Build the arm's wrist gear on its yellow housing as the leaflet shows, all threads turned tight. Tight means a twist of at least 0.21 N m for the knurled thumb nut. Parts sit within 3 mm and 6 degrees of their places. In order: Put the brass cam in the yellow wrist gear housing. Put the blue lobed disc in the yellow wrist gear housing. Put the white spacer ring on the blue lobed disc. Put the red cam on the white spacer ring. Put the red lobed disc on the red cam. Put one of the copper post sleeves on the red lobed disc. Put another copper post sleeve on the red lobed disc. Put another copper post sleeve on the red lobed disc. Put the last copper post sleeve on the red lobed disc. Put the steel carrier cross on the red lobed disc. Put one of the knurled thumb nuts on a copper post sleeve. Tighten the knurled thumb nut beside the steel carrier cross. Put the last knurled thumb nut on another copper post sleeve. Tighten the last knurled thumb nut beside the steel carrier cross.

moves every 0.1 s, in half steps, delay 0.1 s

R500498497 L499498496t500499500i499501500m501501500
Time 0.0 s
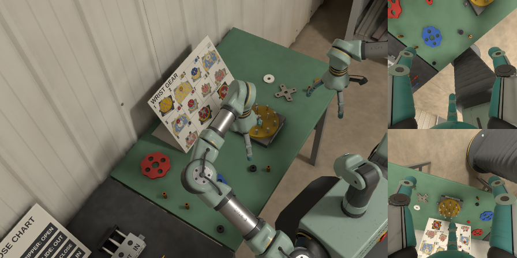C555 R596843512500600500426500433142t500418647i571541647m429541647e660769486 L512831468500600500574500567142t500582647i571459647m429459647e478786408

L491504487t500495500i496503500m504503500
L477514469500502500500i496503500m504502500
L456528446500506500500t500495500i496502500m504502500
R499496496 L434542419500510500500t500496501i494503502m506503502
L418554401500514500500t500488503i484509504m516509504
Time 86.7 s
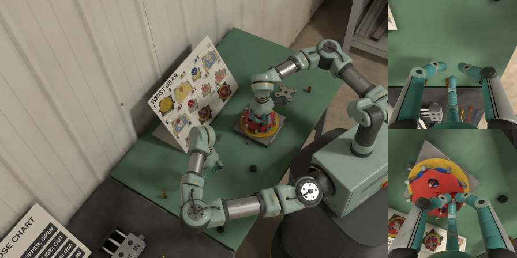C555 R535897529501600499450499413010t500489646i512507646m489506646e600835557 L478888470500600500600500491026t500521646i518489647m482490646e471835400

Rt500502499i497498499m503498499
Rt500499500i500501500m499500500
Rt500498500i501501500m498501500
Rt500497499i502502499m497501499
Rt500496500i503502500m496502500
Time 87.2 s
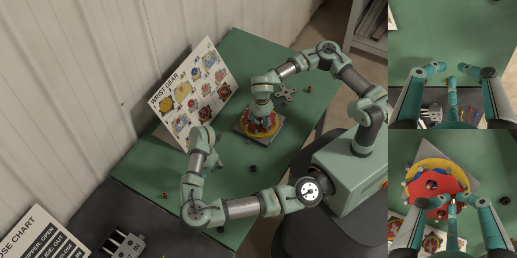C555 R535898529500600499450499413015t500486646i514508646m487507646e600836557 L478888470500600500600500491026t500521646i518489647m482490646e471835400

Ri503502500m497501500
R504496499t500496500i501501500m498501500
hold
hold
hold
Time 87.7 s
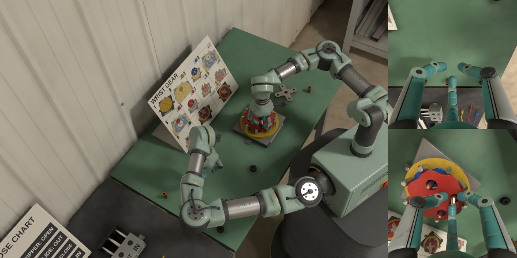C555 R535898529500600499450499413022t500481646i516510646m484509646e600836557 L478888470500600500600500491026t500521646i518489647m482490646e471835400

hold
R503462500i501500501m499501501
R506430503t500498501i502501501m498502501
R526424520501504501500
R552442539501508501500i501500500
R579470563500516500500
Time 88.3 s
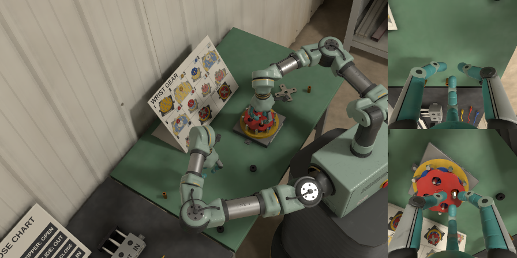C555 R538889531500600499449499414026t500479647i518511647m482510647e603830558 L478888469500600500600500491026t500521646i518489647m482490646e471835400

R599488583500522500500
R610502592500526500500
R616508595500528500500
R617514596501530499500
R617516596501532499500
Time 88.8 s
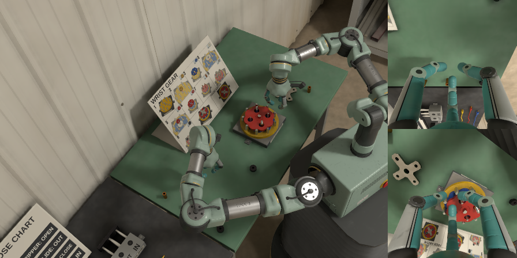C555 R557889549499600499435499424026t500479647i518510647m482511647e626831568 L478888470500600500600500491026t500521646i518489647m482490646e471835400

R617518596501534499500
R617522596501534499500
R616526595500534500500
R616532592500530500500
R608540586500526500500
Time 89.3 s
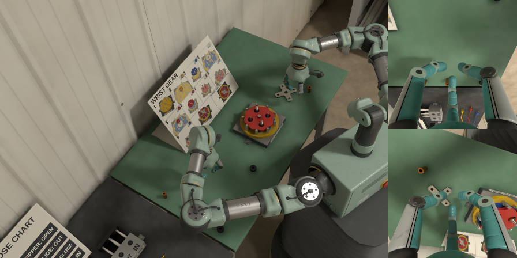C555 R579894568500600499420499440026t500479647i518510647m482511647e650834572 L478888470500600500600500491026t500521646i518489647m482490646e471835400

R597548577501522499500
R571550557501518499500
R546548536
R525534518
hold
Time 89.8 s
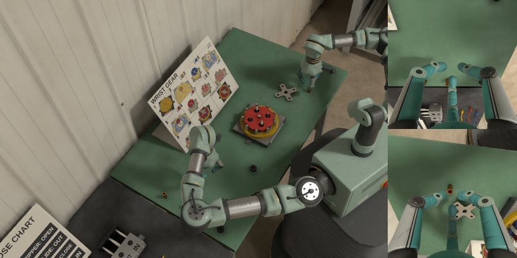C555 R592903579500600500414500450026t500479647i518510647m482511647e662840571 L478888470500600500600500491026t500521646i518489647m482490646e471835400

R506506500500502500500
hold
R501498499
hold
R501498499
R503510497
R503520497
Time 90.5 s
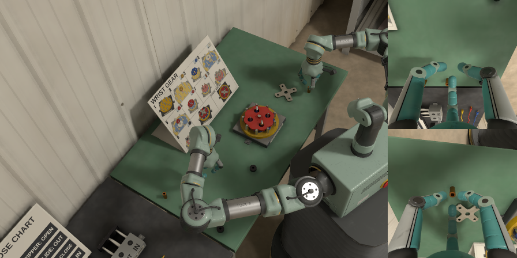C555 R593904580500600500413500450026t500479647i518510647m482511647e663841571 L478888470500600500600500491026t500521646i518489647m482490646e471835400

R503526497
R504524499t500505500i496498500m504497500
R504520499t500506500i495497500m505497500
R503514500t500506500
Rt500506500i495497500m505497500
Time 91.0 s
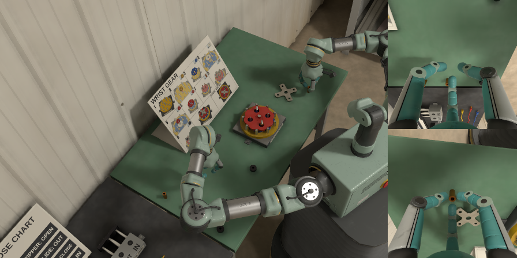C555 R593909580500600500413500450017t500484647i514508647m486508647e663844571 L478888470500600500600500491026t500521646i518489647m482490646e471835400

R501502499t500506500i495497500m505497500
Rt500502499i498499499m502499499
Rt500505497i494496496m506496496
Rt500508495i489494493m511494493
hold
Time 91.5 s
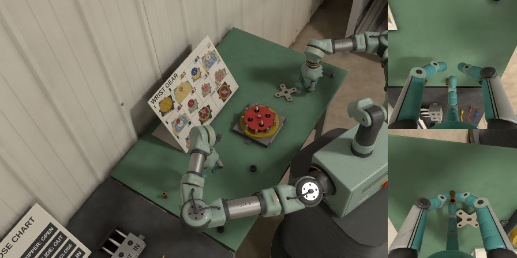C555 R593910580500600500413500450011t500487647i512507647m488507647e663844571 L478888470500600500600500491026t500521646i518489647m482490646e471835400

Rt500506496i492495495m508495495
Rt500506497
hold
Rm507496496
R501496499
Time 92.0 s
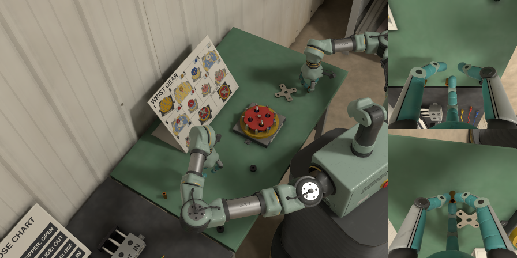C555 R593910580500600500413500450010t500487646i512506646m489506646e663844571 L478888470500600500600500491026t500521646i518489647m482490646e471835400

R501486499
R499472496
R482456484
R462446467
R435440446
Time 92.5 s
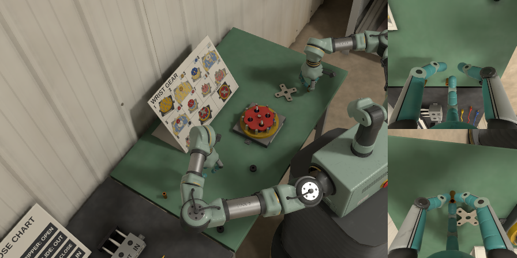C555 R592906578500600500413500450010t500487646i512506646m489507646e661842572 L478888470500600500600500491026t500521646i518489647m482490646e471835400

R413440431
R399442419
R394446413
R392448411i491497496m507495496
R392450411
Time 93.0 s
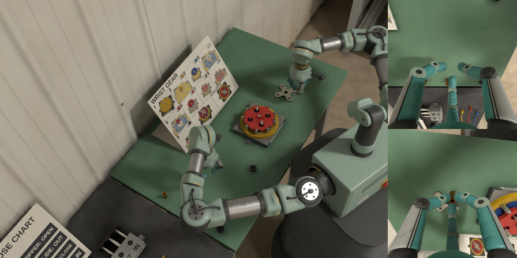C555 R574895565500600500413500450010t500487646i512506646m489507646e642836571 L478888470500600500600500491026t500521646i518489647m482490646e471835400

R389450411
R391454413
R395456414
R403464420
R421476434i492495496m508496496
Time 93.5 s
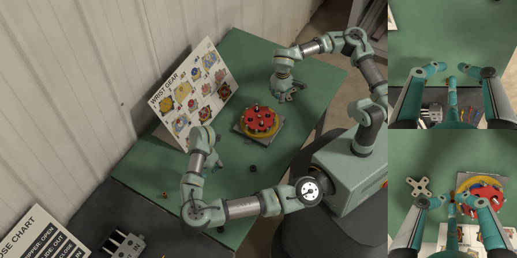C555 R553886548500600500413500450010t500487646i511507646m488506646e618830565 L478888470500600500600500491026t500521646i518489647m482490646e471835400

R443488449
R466494469
hold
hold
hold
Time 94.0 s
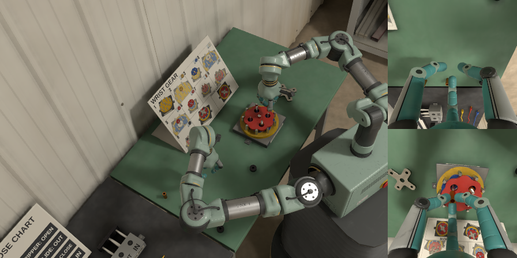C555 R543884539500600500413500450010t500487646i512507646m489507646e610830562 L478888470500600500600500491026t500521646i518489647m482490646e471835400

hold
R503514500
R503530500499500499500
R503536500
R503532500
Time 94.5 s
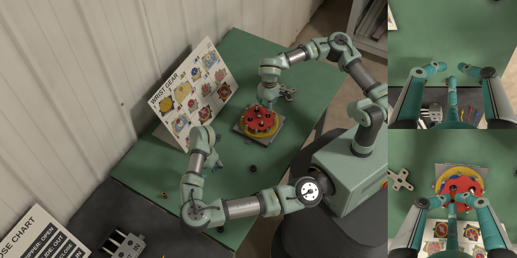C555 R543888539501600499413500450010t500487646i512507646m489507646e609832562 L478888470500600500600500491026t500521646i518489647m482490646e471835400

R503530500
R504534499
R504538499
R504538499
R503532500
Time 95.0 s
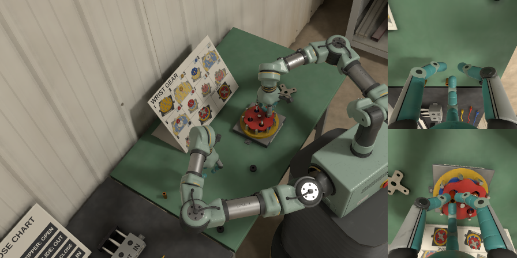C555 R543895540501600499413500450010t500487646i512507646m489507646e609837563 L478888470500600500600500491026t500521646i518489647m482490646e471835400

R501524499t500505498i494496497m505496497
Rt500502499i498499499m502499499
Rt500499500i501500500m499500500
Rt500498500i502501500m498501500
Rt500497500i503502500m497502500
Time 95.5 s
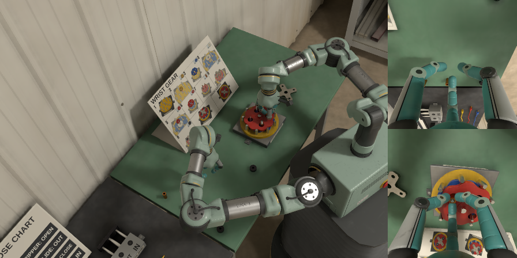C555 R543898539501600499413500450014t500486647i513507647m487507646e609839563 L478888470500600500600500491026t500521646i518489647m482490646e471835400

Rt500496500i503502500m497502500
hold
Rt500497500m498501500
Ri501501500
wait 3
R504462499 L489504485
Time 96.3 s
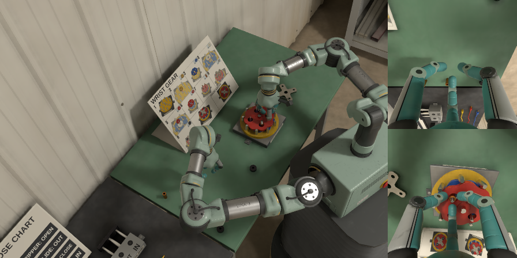C555 R543898539501600499413500450022t500481647i517509647m484509646e609839563 L478888470500600500600500491026t500521646i518489647m482490646e471835400

R507430502 L473512470
R520418519 L450524448
R541432542 L434534430
R565456568500498500500 L424542420
R582474590 L419546417
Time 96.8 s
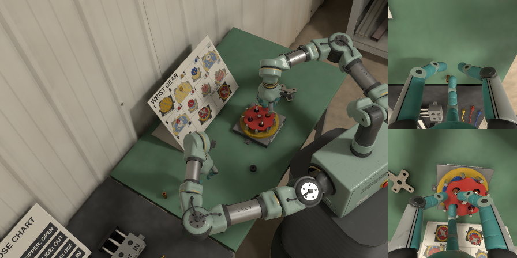C555 R546887543501600499413500450023t500481647i517509647m484509646e615831564 L470892462500600500600500491026t500521646i518489647m482490646e473840390

R593484602501498501500 L422548420
R597492606501498501500 L428548424
R600494607 L443542441
R598498605500498500500 L461536457
R594502604500498500500 L478522476
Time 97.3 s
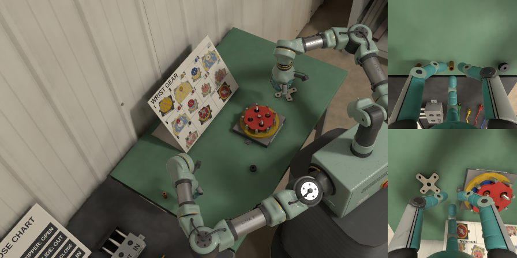C555 R563885563500600500414500449023t500481647i517509647m484509646e635830570 L456901447500600500600500491026t500521646i518489647m482490646e477846380

R588506596
R571510578501498499500 L499502496
R553514555
R531510531
hold
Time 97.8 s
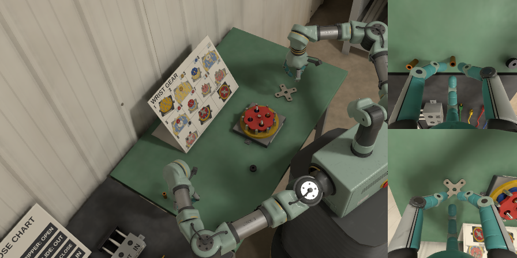C555 R577887580500600500415500448023t500481647i517509647m484509646e647831571 L454904445500600500600500491026t500521646i518489647m482490646e478847379

hold
hold
hold
R504498499 L507508505
L510520508
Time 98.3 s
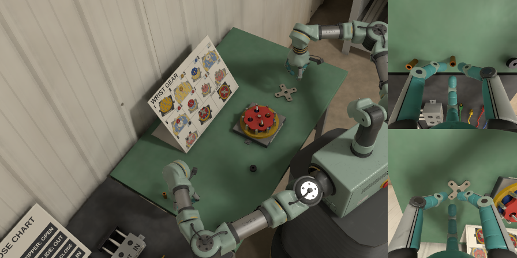C555 R578888581501600500415501448023t500481647i517509647m484509646e648831571 L454904445500600500600500491026t500521646i518489647m482490646e478847379

L510526505
L507524502t500496500i496502500m503502500
L506518500i496503500m504502500
L503512500t500496500i496503500m504502500
L503506500t500496500i495503500m504502500
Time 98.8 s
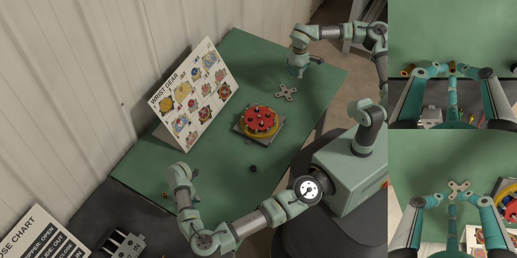C555 R578888581501600500415501448023t500481647i517509647m484509646e648831571 L455909446500600500600500491018t500517646i515492647m485491647e477847379

Lt500496500i495502500m504502500
Lt500496500i495502500m504503500
Lt500501500i499500500m505503500
Lt500497498i495503497m504502497
Lt500493496i491506494m508505494
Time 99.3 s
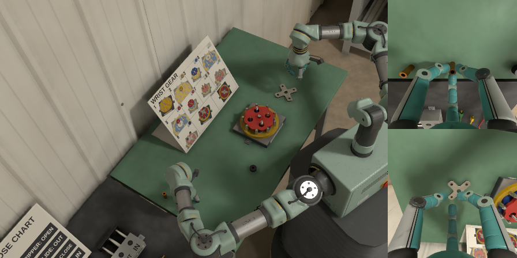C555 R578888581501600500415501448023t500481647i517509647m484509646e648831571 L455910446500600500600500491012t500515647i512493647m488494647e477847379

Lm508504495
hold
hold
L504484499i492505496
L506470503
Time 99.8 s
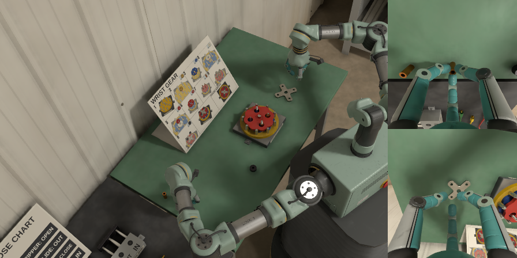C555 R578888581501600500415501448023t500481647i517509647m484509646e648831571 L455910446500600500600500491010t500514646i511494646m488494646e477847379

L522458524500504500500
L543452550500506500500
L570450583500510500500
L587452605500512500500e467452592
L598456619500514500500
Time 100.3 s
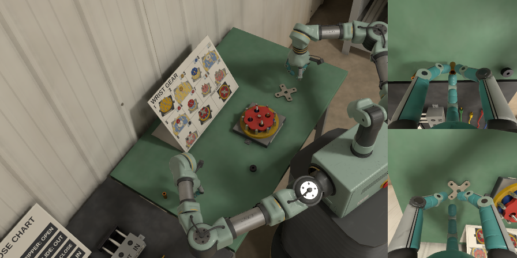C555 R578888581501600500415501448023t500481647i517509647m484509646e648831571 L463901457500600500599500487010t500514646i511494646m488494646e474843387

L602460624500518500500
L605462624500518500500
L606464625500520500500
L607464627501520499500t500492497i490507494m510505495
L607464627501522499500t500493497i492506495m508504495
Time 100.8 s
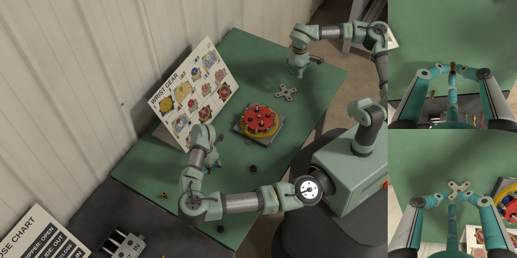C555 R578888581501600500415501448023t500481647i517509647m484509646e648831571 L482894482500600500597500475010t500513646i511494646m489494646e469833413

L607466627501522499500m508504496
L607466627500522500500t500494497
L607468627500522500500
L607468627501522499500
L607470627501520499500
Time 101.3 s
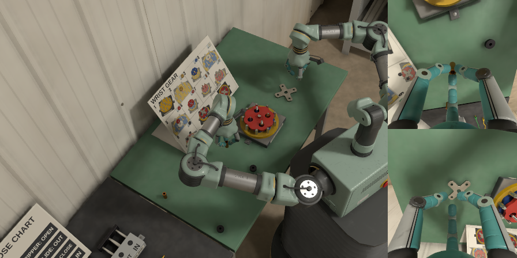C555 R578888581501600500415501448023t500481647i517509647m484509646e648831571 L502888507500600499592500461010t500513646i511494646m489494646e473827444

L605470627501518499500
L602474621501516499500
L594478612501514499500
L578488591
L558496566501506501500
